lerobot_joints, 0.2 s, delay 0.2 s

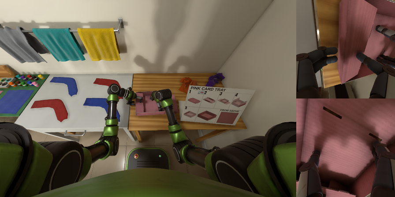R joints -17 5 106 12 -74 162, 524 -66 16, 0 -1 -100, -82 -58 0, 126, tips 0 -75 146, 12 75 146, -12 74 146. L joints 2 9 101 60 -99 108, 518 95 47, 2 -32 -95, 6 -94 32, 42, tips 0 34 135, 12 -25 130, -12 -25 131. Torso joints 557. Base. Head 0 57. Camera 100 0 769, 54 0 -84, 0 -100 0
{"right_j1.pos": -16.6, "right_j2.pos": 5.1, "right_j3.pos": 106.5, "right_j4.pos": 12.1, "right_j5.pos": -73.6, "right_j6.pos": 161.8, "right_grip.pos": 100, "right_thumb_x.pos": 0.0, "right_thumb_y.pos": -74.8, "right_thumb_z.pos": 145.8, "right_index_x.pos": 11.5, "right_index_y.pos": 74.6, "right_index_z.pos": 146.5, "right_middle_x.pos": -11.5, "right_middle_y.pos": 74.4, "right_middle_z.pos": 146.3, "left_j1.pos": 1.8, "left_j2.pos": 8.8, "left_j3.pos": 101.1, "left_j4.pos": 60.0, "left_j5.pos": -98.8, "left_j6.pos": 108.0, "left_grip.pos": 33, "left_thumb_x.pos": 0.0, "left_thumb_y.pos": 33.8, "left_thumb_z.pos": 134.8, "left_index_x.pos": 11.5, "left_index_y.pos": -25.4, "left_index_z.pos": 130.4, "left_middle_x.pos": -11.5, "left_middle_y.pos": -25.3, "left_middle_z.pos": 130.7, "t1.pos": 556.9, "forward.pos": 0.0, "left.pos": 0.0, "turn_left.pos": 0.0, "pan.pos": 0.0, "tilt.pos": 57.4}

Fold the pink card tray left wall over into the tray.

{"right_j1.pos": -16.7, "right_j2.pos": 5.4, "right_j3.pos": 104.8, "right_j4.pos": 11.9, "right_j5.pos": -73.7, "right_j6.pos": 161.7, "right_grip.pos": 93, "right_thumb_x.pos": 0.0, "right_thumb_y.pos": -70.9, "right_thumb_z.pos": 147.4, "right_index_x.pos": 11.5, "right_index_y.pos": 71.7, "right_index_z.pos": 147.0, "right_middle_x.pos": -11.5, "right_middle_y.pos": 71.0, "right_middle_z.pos": 147.5, "left_j1.pos": 3.4, "left_j2.pos": 8.8, "left_j3.pos": 99.8, "left_j4.pos": 63.6, "left_j5.pos": -98.7, "left_j6.pos": 106.8, "left_grip.pos": 29, "left_thumb_x.pos": 0.0, "left_thumb_y.pos": 30.6, "left_thumb_z.pos": 131.6, "left_index_x.pos": 11.5, "left_index_y.pos": -23.2, "left_index_z.pos": 129.9, "left_middle_x.pos": -11.5, "left_middle_y.pos": -23.1, "left_middle_z.pos": 130.2, "t1.pos": 556.6, "forward.pos": -0.1, "left.pos": -0.1, "turn_left.pos": 0.0, "pan.pos": 0.0, "tilt.pos": 57.4}
